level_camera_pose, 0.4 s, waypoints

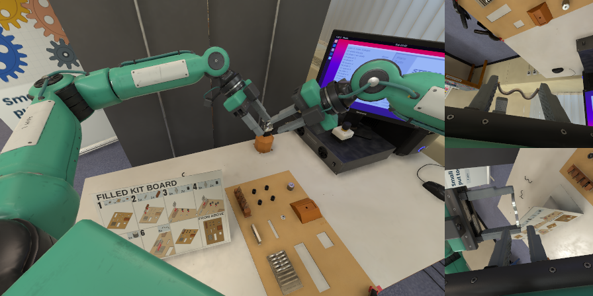R 147 304 403, -65 71 29, 64 71 -29, 24. L 114 334 442, 64 70 -30, 42 0 91, 62. Base. Camera 1567, 0 70 72, 100 0 0
R537576351435571529564571471024 L529584361564570470542500591062 B500500500

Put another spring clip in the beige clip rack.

R533580354 L529583361564570470542500591058
